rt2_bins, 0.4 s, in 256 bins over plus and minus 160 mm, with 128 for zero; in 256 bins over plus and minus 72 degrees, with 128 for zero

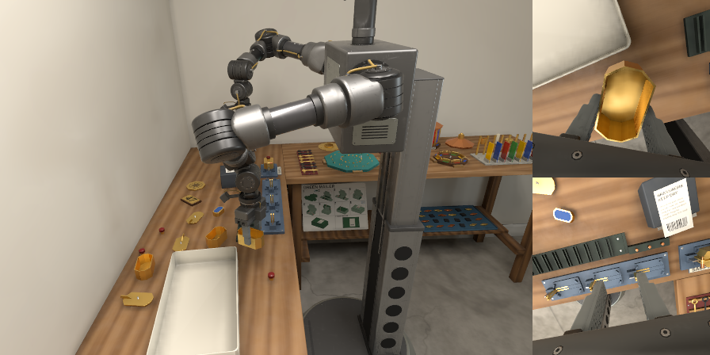R 440 -340 283, 0 0 -100, 0 -100 0, 40. L 394 155 126, 0 0 -100, -50 -87 0, 51. Base. Camera 315 1045 762, 3 -90 -43, -100 -1 -4

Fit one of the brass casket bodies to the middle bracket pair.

0 128 127 128 128 128 127 162 128 127 128 128 128 128 160 128 128 119
